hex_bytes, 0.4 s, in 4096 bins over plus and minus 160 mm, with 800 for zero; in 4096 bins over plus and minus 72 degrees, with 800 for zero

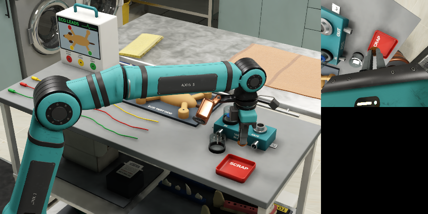R 250 883 1299, 0 100 1, 7 1 -100, 11. Camera 988, 0 51 86, 100 1 0

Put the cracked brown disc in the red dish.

7878BE9CE7FF806823ED4
